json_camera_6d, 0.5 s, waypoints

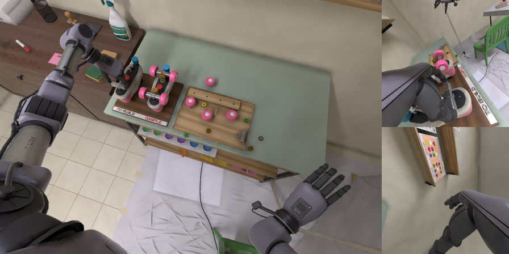R 369 165 547, 82 -18 54, 18 -82 -54, 96, tips 15 -12 123, 26 105 124, 5 106 125, -16 106 122, -40 102 103. L -319 -190 833, 0 42 91, -98 -19 9, 40, tips 14 -9 124, 24 -82 125, 5 -45 63, -12 -42 56, -28 -40 51. Base. Head 33 69. Camera 869, 0 -36 -93
{"right": {"position": [0.369, 0.165, 0.547], "rotation": [-0.545, -0.542, 0.639, 0.179, -0.821, -0.542], "gripper": 0.096, "thumb": [0.015, -0.012, 0.123], "index": [0.026, 0.105, 0.124], "middle": [0.005, 0.106, 0.125], "ring": [-0.016, 0.106, 0.122], "little": [-0.040, 0.102, 0.103]}, "left": {"position": [-0.319, -0.190, 0.833], "rotation": [-0.207, 0.888, -0.411, -0.978, -0.189, 0.086], "gripper": 0.040, "thumb": [0.014, -0.009, 0.124], "index": [0.024, -0.082, 0.125], "middle": [0.005, -0.045, 0.063], "ring": [-0.012, -0.042, 0.056], "little": [-0.028, -0.040, 0.051]}, "base": [0.000, 0.000, 0.000], "head": [0.575, 1.201]}

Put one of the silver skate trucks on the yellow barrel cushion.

{"right": {"position": [0.368, 0.165, 0.548], "rotation": [-0.546, -0.542, 0.639, 0.179, -0.821, -0.542], "gripper": 0.096, "thumb": [0.015, -0.012, 0.123], "index": [0.026, 0.105, 0.124], "middle": [0.005, 0.106, 0.125], "ring": [-0.016, 0.106, 0.122], "little": [-0.040, 0.102, 0.103]}, "left": {"position": [-0.319, -0.189, 0.837], "rotation": [-0.207, 0.888, -0.411, -0.978, -0.189, 0.085], "gripper": 0.024, "thumb": [0.017, -0.028, 0.122], "index": [0.022, -0.063, 0.122], "middle": [0.005, -0.045, 0.063], "ring": [-0.012, -0.043, 0.056], "little": [-0.027, -0.040, 0.051]}, "base": [0.000, 0.000, 0.000], "head": [0.572, 1.200]}
